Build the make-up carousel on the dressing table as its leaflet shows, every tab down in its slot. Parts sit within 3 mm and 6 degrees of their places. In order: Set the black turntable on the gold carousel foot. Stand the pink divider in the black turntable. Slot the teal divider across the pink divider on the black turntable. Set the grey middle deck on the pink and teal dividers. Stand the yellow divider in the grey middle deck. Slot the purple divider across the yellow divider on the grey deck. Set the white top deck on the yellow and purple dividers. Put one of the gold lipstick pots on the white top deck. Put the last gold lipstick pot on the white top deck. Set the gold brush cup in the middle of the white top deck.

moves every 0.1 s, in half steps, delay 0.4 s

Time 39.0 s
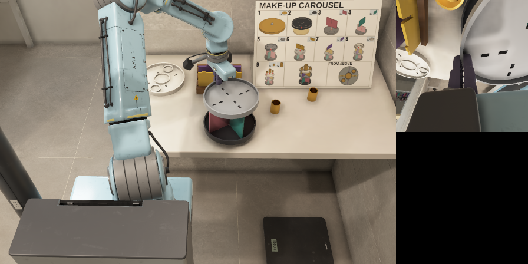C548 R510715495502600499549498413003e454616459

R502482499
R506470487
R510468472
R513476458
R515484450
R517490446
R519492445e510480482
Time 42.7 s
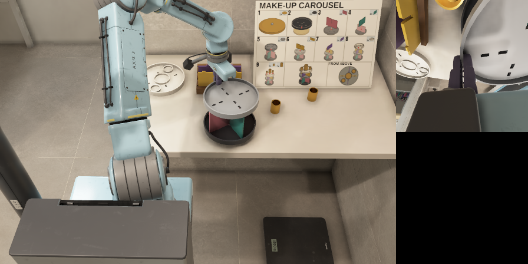C548 R510715495502600499548498413003e454616459

R499490498
R499492498
R499496498
hold
hold
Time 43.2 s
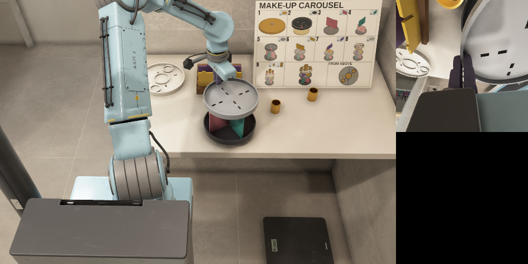C548 R510714495501600500548499413002e454616458

hold
R502502499
R502504499
R500506500
R500508500
R500510500
R500510500
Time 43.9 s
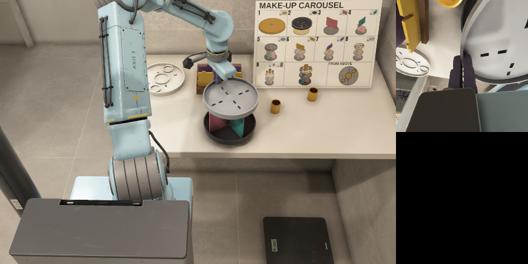C548 R510714495501600500549499413002e454615458

hold
hold
hold
R502502499500500500510
R502502499500500500509
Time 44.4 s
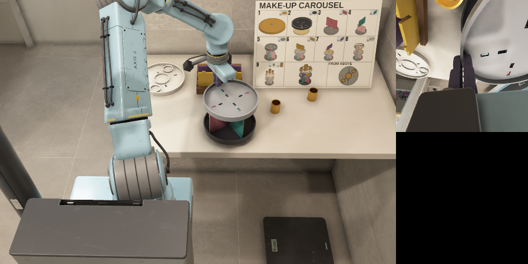C548 R510716495501600499548499413002e455616459

hold
hold
R500498500
R498482501
R498464504500502500500
R497456514500508500500
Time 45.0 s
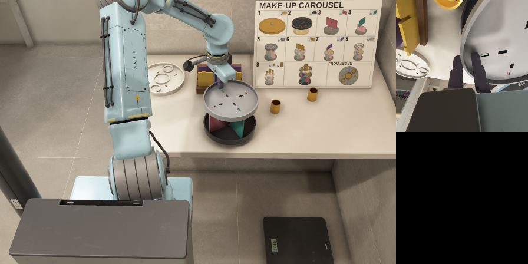C548 R510716495501600500548499413015e455616459

R496460527500518500500
R494484545500526500500e483524521
R495510561500532500500e485548539
R492532572501536502500e489562548
R493542569501538502500
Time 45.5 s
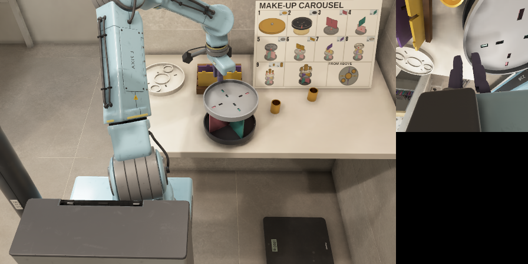C548 R509708498501600499542499409015e453614456

R492546565500536500500
R494546559502534499500
R494538549503526501500
R498526533503516501500
R499514517
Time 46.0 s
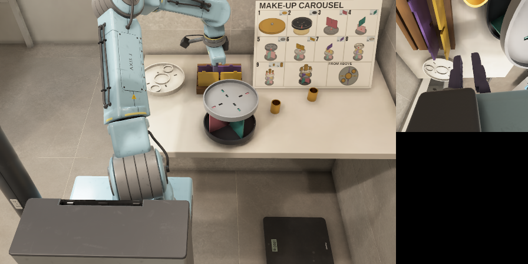C548 R508714513500600499514499401015e450626466

R499506506500502500500
hold
hold
R507514500
R512532500
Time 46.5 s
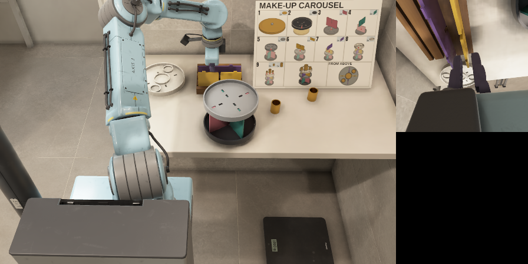C548 R506722523500600500497500400015e450638473

R512544500
R504546499
R501536497
R499526496
hold
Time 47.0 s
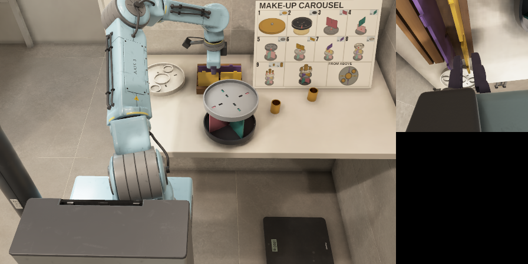C548 R508727523500600500497500400015e451640474

R500504500
hold
hold
hold
R500500500500500500485
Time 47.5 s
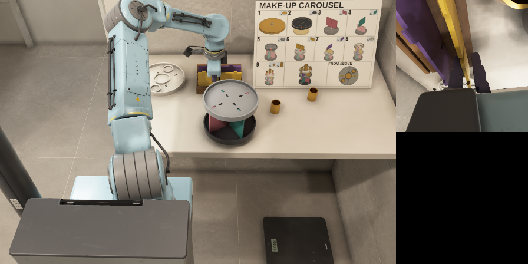C548 R508734522500600500497500400015e452645476

hold
hold
hold
hold
hold
R500490500
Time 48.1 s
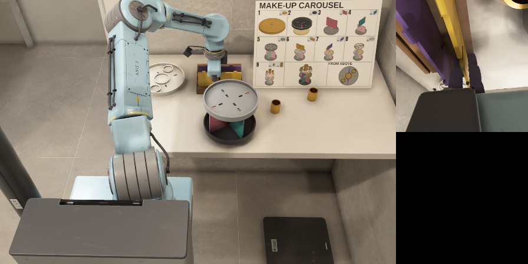C548 R508734522500600500497500400004e452645476

R500472500e494488494
R501446497500496500500e494472487
R501420497500492500500
R503404486500486500500
R502402474500480500500
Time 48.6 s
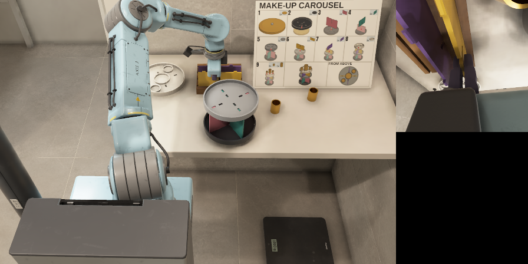C548 R508733522500600500497500400004e452644476

R506412458500476500500
R510420438500474500500
R510438421500476500500e498428446
R513456410498476501500
R514470402497474499500
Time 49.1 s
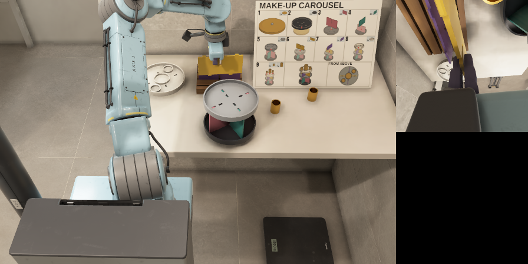C548 R509712519500600500507500400004e452631469

R515482399499474498500
R513490400500476500500
R514496405500478500500
R513504417500480500500e514468460
R508516447497488499500e508488483
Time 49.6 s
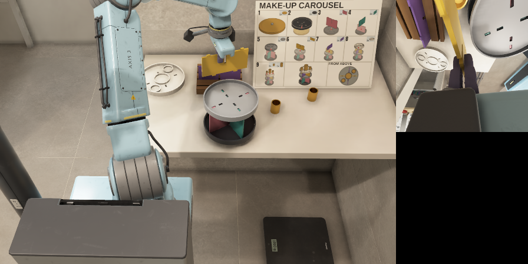C548 R512697498500600500531500405004e453611454

R504518473497496499500e505498497
hold
R501500497
hold
hold
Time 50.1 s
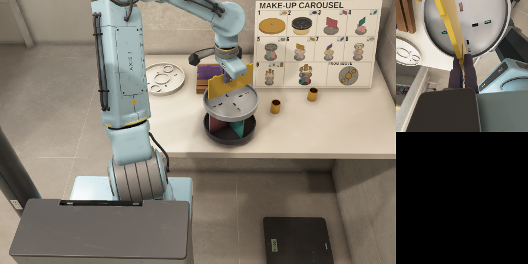C548 R515697476500600500548500412004e457600441

R501512502
R501524502
R501524502
R500518500502498499500
R500514500
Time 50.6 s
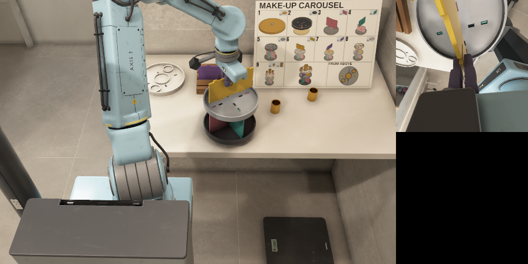C548 R515698474500600500548500412004e457600441

R500512500500500500500
hold
hold
R500502500500500500510
R500502500500500500509
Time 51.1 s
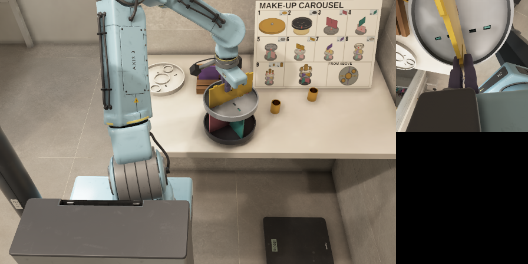C548 R516704475500600500549500413004e458602444

hold
hold
R500498500
R498482501
R498464501
